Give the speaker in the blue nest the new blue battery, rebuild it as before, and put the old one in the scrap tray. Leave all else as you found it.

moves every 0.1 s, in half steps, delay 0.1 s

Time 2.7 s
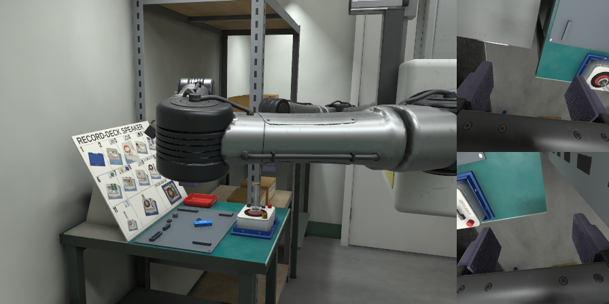C510 R536564554500600500529500596094e603529600 L483550461500600500530500596094e488514380

hold
R499504491501500503500
R499512480501500509500
R499522463502500516500
R501530447504500523500
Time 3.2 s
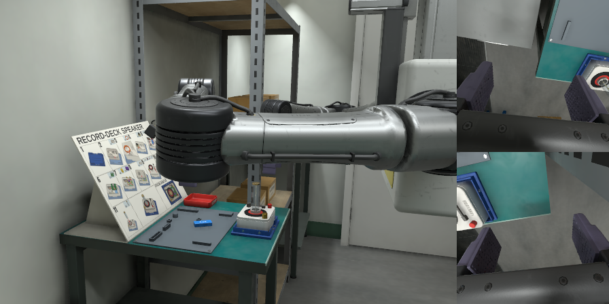C510 R536567550494600502530500596094e602530600 L483550461500600500530500596094e488514380

R502526445504500523500
R503518458502500518500
R502510477502500511500
R501504492
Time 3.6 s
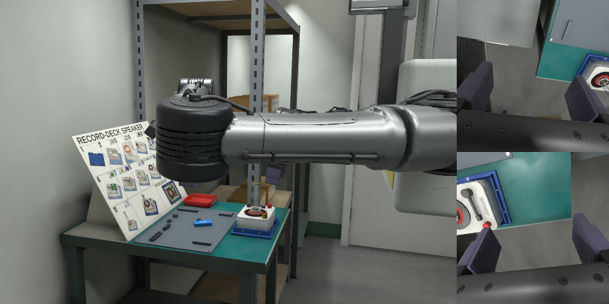C510 R537571541481598504529502596094e601534599 L483550461500600500530500596094e488514380

hold
hold
hold
R500492500e500490500 L500492500e500492500
R500480500e500478500 L500480500e500480500
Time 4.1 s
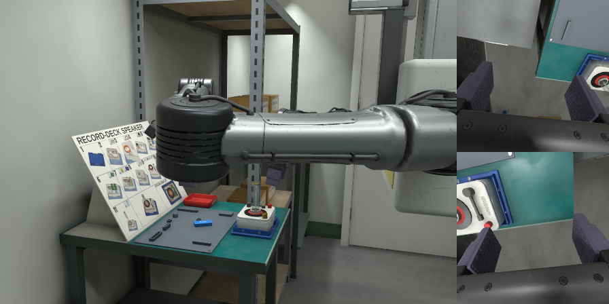C510 R537571540480598504529502596094e600533599 L483549461500600500530500596094e488514380

R499468502e500466500 L500468500e500468500
R499458502e500460500 L500458500e500460500
R500448500e500454500 L500448500e500452500
R501446498e498452499 L500446500e499450502
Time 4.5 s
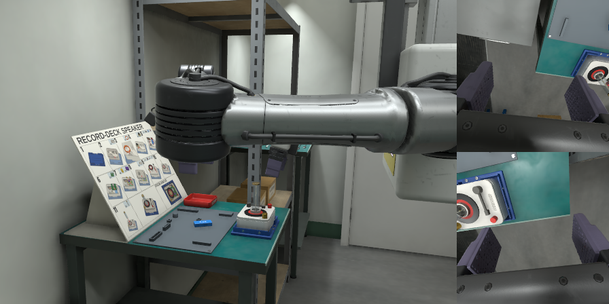C510 R537561540480598504529502596094e600525599 L483540461500600500530500596094e488505380

R500454500e500454500 L500454500e500456500
R500456500e500456500 L500456500e500456500
R500458500e500456500 L500458500e500456500
R500456500e500456500 L500456500e500456500
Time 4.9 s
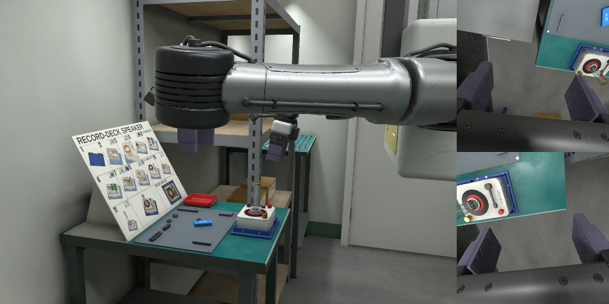C510 R537552540480598504529502596094e600517599 L483531461500600500530500596094e488497380

R500458500e500458500 L500458500e500458500
R500460500e500460500 L500460500e500460500
R500460500e500460500 L500460500e500460500
R500460500e500460500 L500460500e500460500
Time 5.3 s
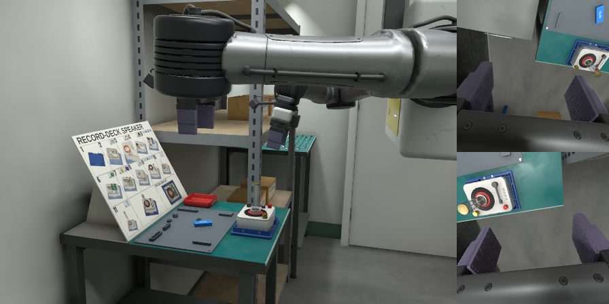C510 R537543540480598504529502596094e600508599 L483522461500600500530500596094e488488380

R500462500e500460500 L500462500e500460500
R500462500e500460500 L500462500e500462500
R500468500e502464501 L500468500e500464500
R500478500e503470499 L500478500e500472500
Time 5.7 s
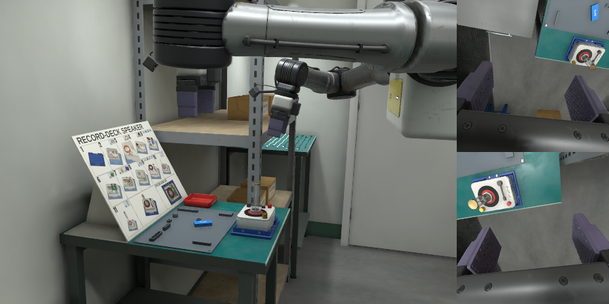C510 R537534540480598504529502596094e600499599 L483513461500600500530500596094e488479380

hold
L500498500
hold
hold
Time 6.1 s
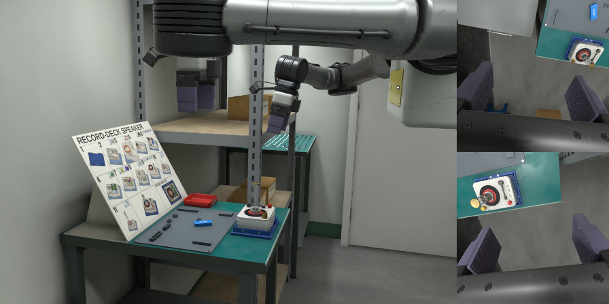C510 R537533540480598504529502596094e600495599 L483512461500600500530500596094e488476380

hold
B500500499
B500497491
B500491475
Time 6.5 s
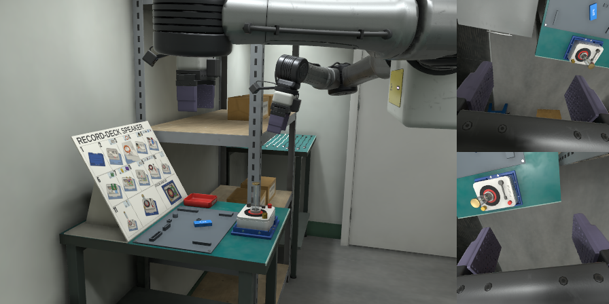C510 R537533541480598504530502595094e600495599 L483511461500600500530500595094e488476380

B500484458
B501479445
B502476437
B503476435
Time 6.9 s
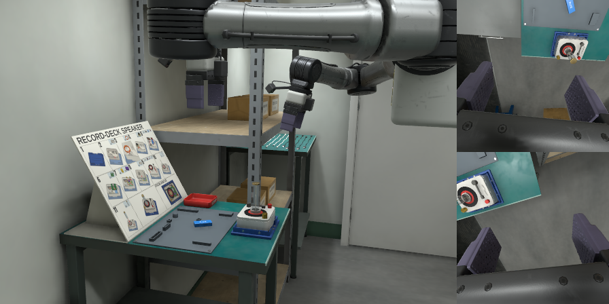C510 R552533557480598507542502591094e619495605 L488511485500600500543500590094e482476400

B504478438
B504481446
B503486459
R499500497 B502492476
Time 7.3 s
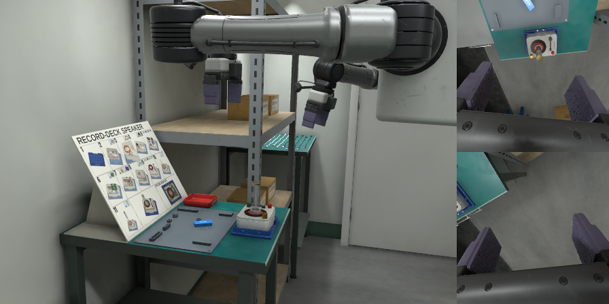C510 R574532574482598510558502582094e650495610 L498511516500600500558500581094e477475434

hold
hold
hold
hold
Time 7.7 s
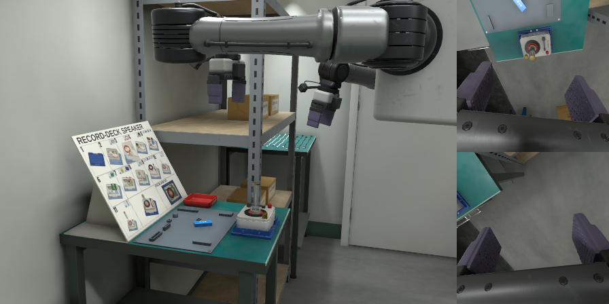C510 R577533576482598511560502580094e656495610 L499511519500600500560500580094e477475442

hold
hold
hold
R487512484499486502500 L506522490506512502500
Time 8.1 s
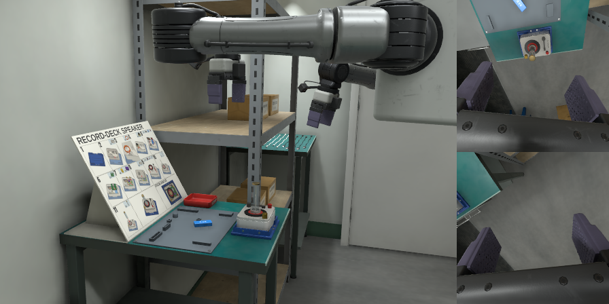C510 R577532576482598511560502580094e656495610 L500511519500600500560500580094e477475442

R470526467500470506500 L513546477513526505500
R452542447498454510500 L518568464519538505500
R441552436498442512500 L521582457525546508500
R436554432497438514500 L524590454527550508500
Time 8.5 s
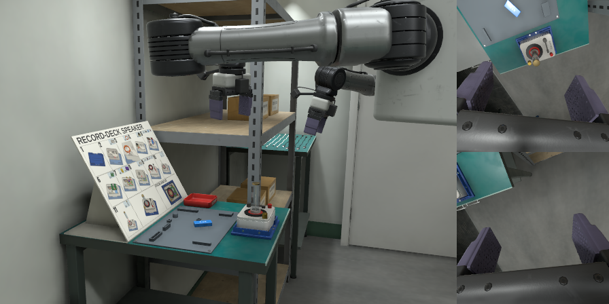C510 R569539568475597504536505593094e651500610 L503523514498599512576494564094e476481434

R436554432497438514500 L527590453527550508500
R439554431499438514500 L529590453527550508500e514546413
R439554431499438514500 L528590455527552508500
R439554431497438514500 L526588454527552508500
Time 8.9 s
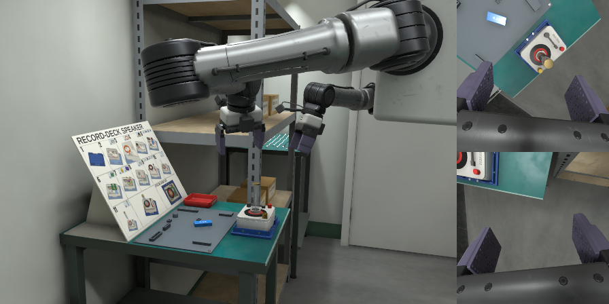C510 R555551553467594489489508599094e638511607 L509543504500595532595490529094e478494415

R439554431497436514500e433530478 L527590453527550508500
R441554432499436514500 L530590451527550508500
R441552432499438514500 L529586453526550510500
R441552432497438514500 L523568462520540508500
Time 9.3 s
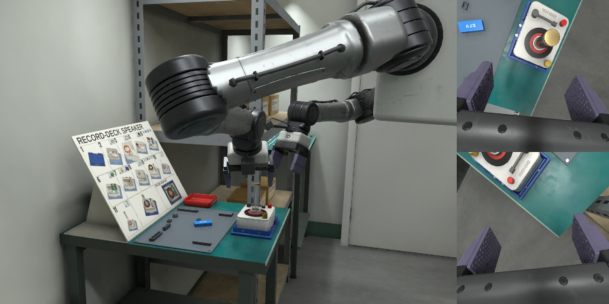C510 R542564538467590471443506582094e623518602 L515562493510586549599495489094e484502397

R444552435498440512500 L515548472516528504500
R453542450500452511500 L507524488508516501500
R467528464499466508500 L501508496
R485514483500482504500 L502502501500500500500
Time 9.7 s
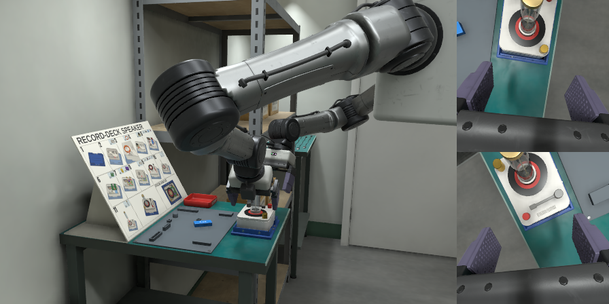C510 R530574525475587458415501553094e608524594 L518571488517582555595500470094e487505390

R497504497
hold
hold
R488506498488488504500 L498506516503500499500
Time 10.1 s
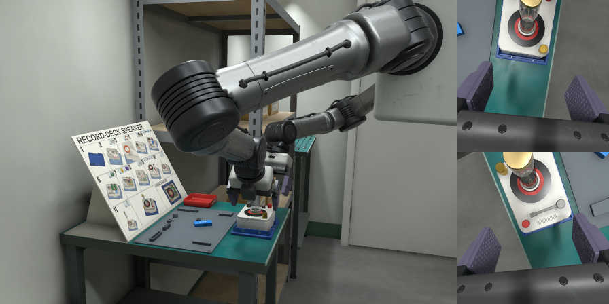C510 R529575523476587457413500549094e605524592 L518572488517582555596500470094e488505390

R479512494477476510500 L500512534507500498500
R477514498474474511500 L499518547512500496500
R480514496477476510500 L499520551512500496500
R488520493487484506500 L500520545511500498500e495520535
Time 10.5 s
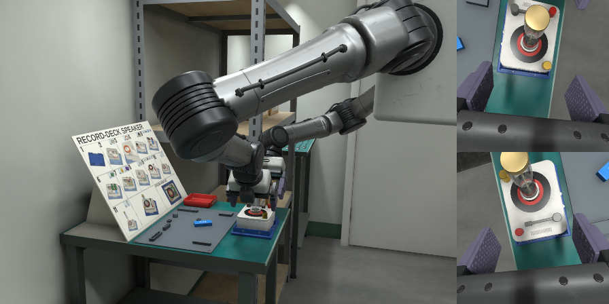C510 R525577523479577440406501534094e605527590 L518575496519578560596500470094e487508394

R494526493495494502500 L500516534510500497500e498516527
R497532492 L501516524
R497536490 L504518517
R499534491 L504518517
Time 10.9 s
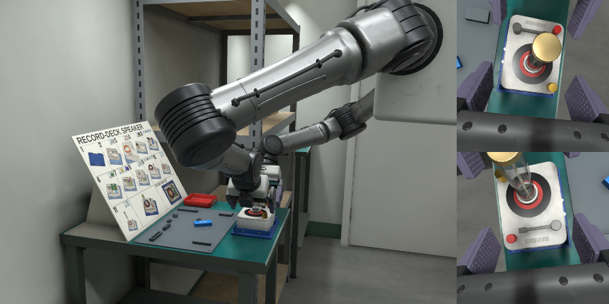C510 R524583521481574436404500529094e604531587 L518579503520574564595500470094e487513401

R500528496502500501486 L504520519
R499516497 L506520517
L505516515500500500479
L502508507
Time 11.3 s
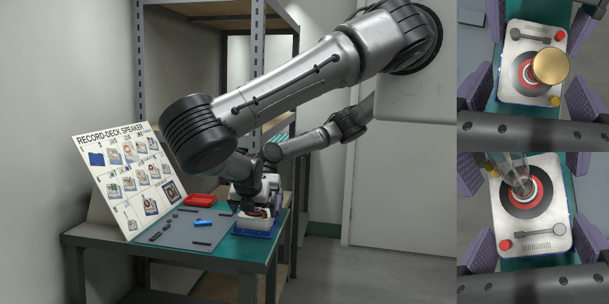C510 R523588520480574436404500529094e603533584 L519583507520574564596500470094e487517405

L501502503
hold
hold
hold
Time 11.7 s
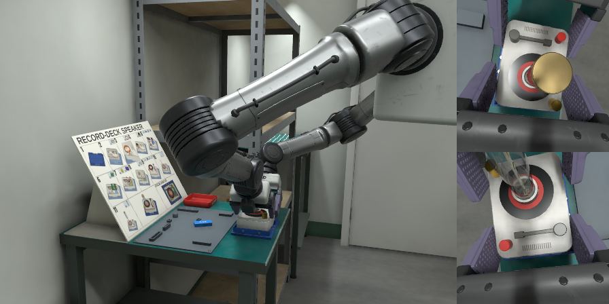C510 R523589520480574436404500529087e603533584 L520583507520574564595500470085e487518406

R500500500500500500504
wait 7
R500506500 L500496500
R500510500 L500492500
L500488500
R500512500 L500484500
L498492499
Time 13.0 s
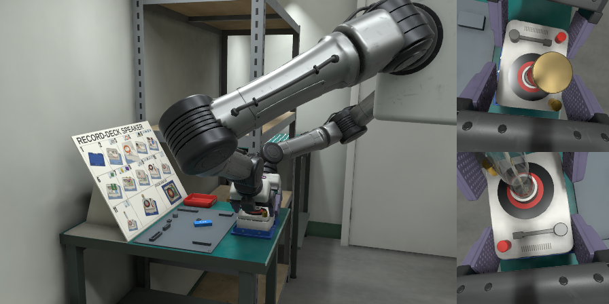C510 R523589520480574436404500529087e603533584 L520582508520575564596500470085e487517406

hold
hold
L496494488
L492488476
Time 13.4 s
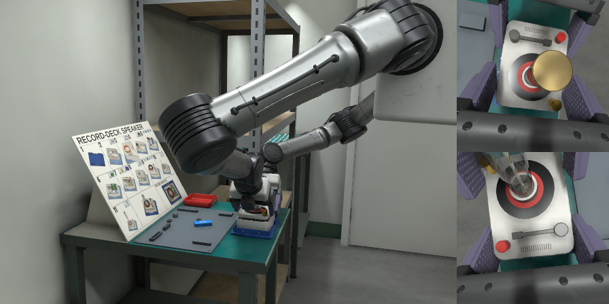C510 R523589520480574436404500529087e603533584 L520581507520574564595500470085e487516406

L488490454
L483496438
L483500429
L483500427
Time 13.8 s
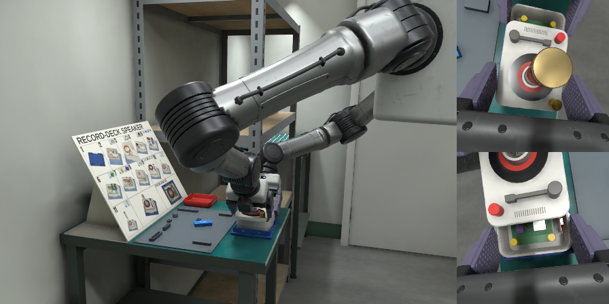C510 R523589520480574436404500529087e603534584 L517580497520574564596500470085e488512397

L487500422
L491500419
L494506422
L493514429
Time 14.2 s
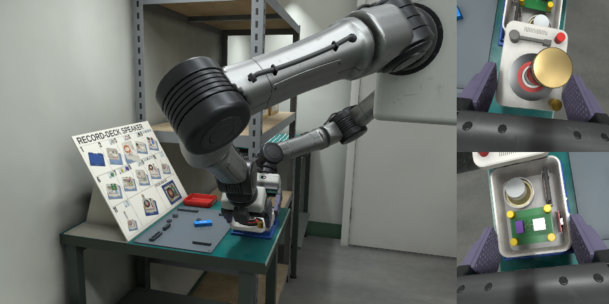C510 R523589520480574436404500529087e603534584 L514580477520574564596500470085e492502380

L495528453
L498542478
L500546494
L501542498
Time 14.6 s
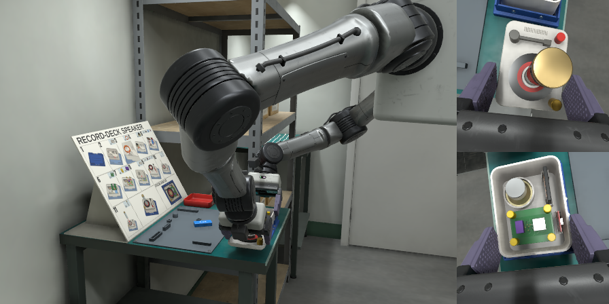C510 R523589520480574436404500529087e603534584 L513587471520574564595500470085e493502378

L498530499
L500520500
L498510499
hold
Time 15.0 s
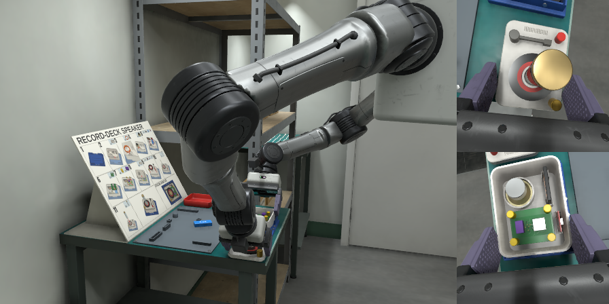C510 R523589520480574436404500529087e603534584 L513593471520574564595500470085e493506380

hold
L498502499500500500510
hold
hold
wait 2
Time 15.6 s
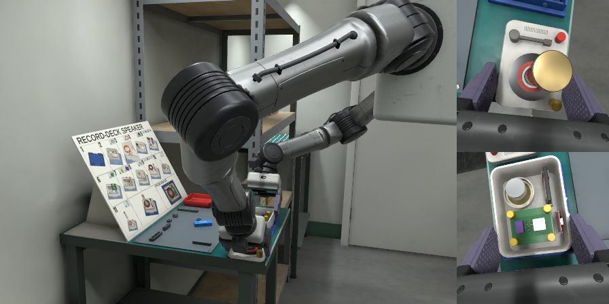C510 R523589520480574436404500529087e603534584 L513593471520574564595500470088e493506380

hold
L500488496
L498468489
L497444490500498500460e501460477
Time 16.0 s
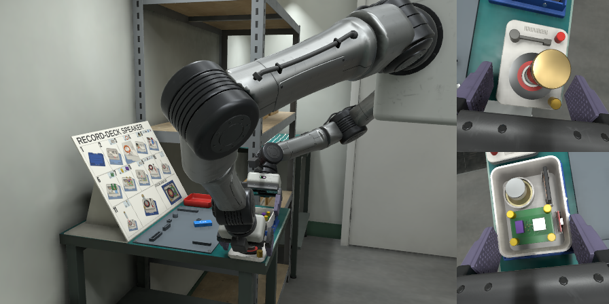C510 R523589520480574436404500529087e603534584 L513592470520574564595500470094e493505380

L499422497500500500460
L504410512500496500460
L509408531497488501500
L518430554494478500500
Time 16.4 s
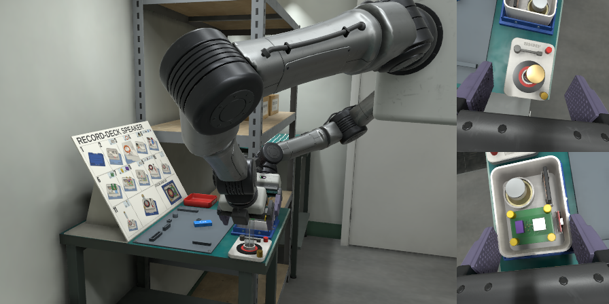C510 R523589520480574436404500529087e604534584 L514572472517575564597500475094e494496373

L522466575492464499500
L525490591492454499500
L526500598492448499500
L527510603492444499460
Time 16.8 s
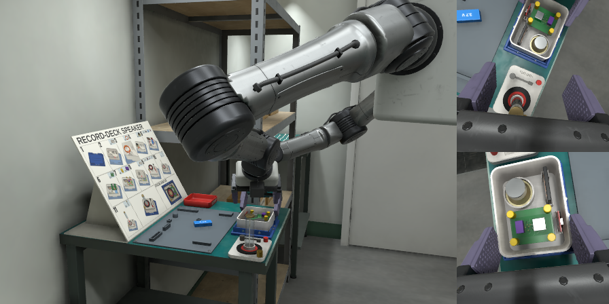C510 R523589520480574436404500529087e603534584 L518567488500579562600499501082e492506383

L524526597492442499460
L523542589490444498460
L521554573490452498460
L516558553494462500462
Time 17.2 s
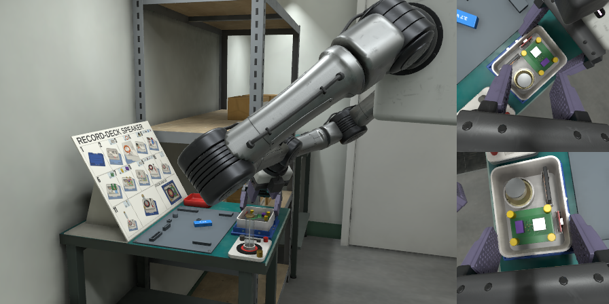C510 R523589520480574436404500529087e603534584 L524574509477583552591499542046e495531410

L509552527496478500500
L505540508
L500520500
L500506500500500500500
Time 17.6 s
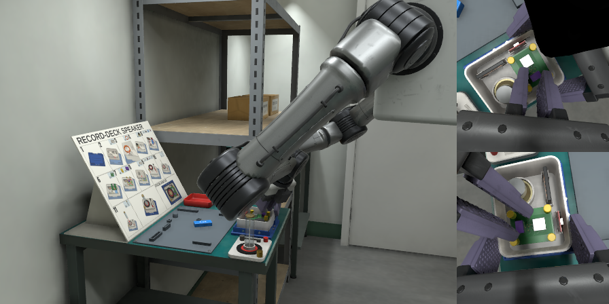C510 R523589520480574436404500529087e603534584 L526584515471584546584500554013e502541421

hold
hold
L499506497
L497514497
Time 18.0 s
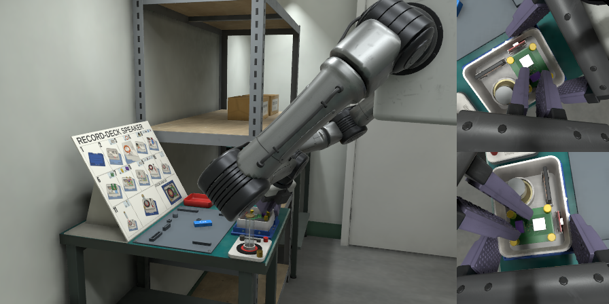C510 R523589520480574436404500529087e603534584 L526584515470584546584500554013e502541421

L499516497
L500514500
L500508500
hold
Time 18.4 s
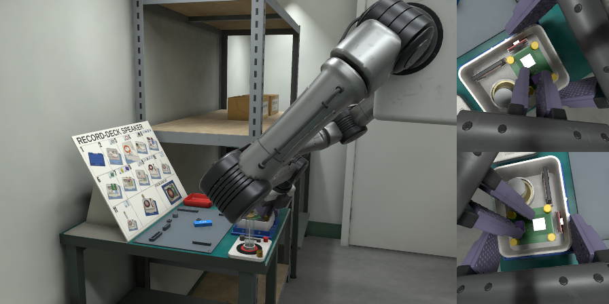C510 R523589520480574436404500529087e603534584 L525587515470584546584500554013e503542420

hold
L500500500500500500487
hold
hold
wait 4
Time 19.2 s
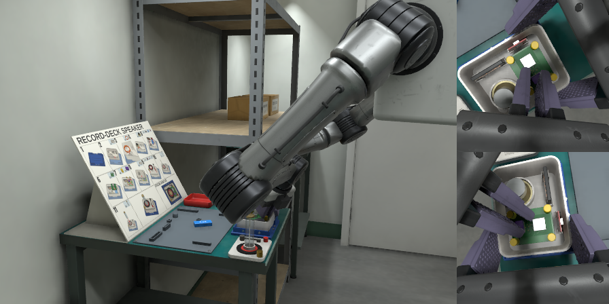C510 R523589520480574436404500529087e603534584 L525587515470584546584500554009e503542420

hold
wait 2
L501494498
L501490498
L499488497
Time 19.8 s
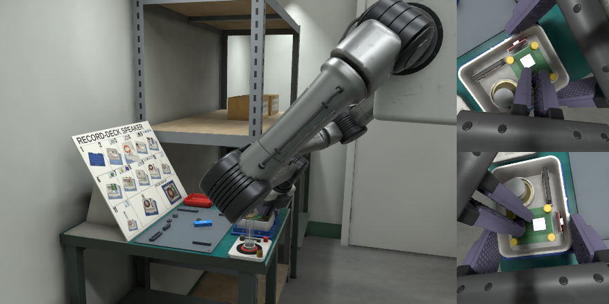C510 R523589520480574436404500529087e603534584 L526586515470584546584500554008e503542420

L498488499
hold
L500498500
hold
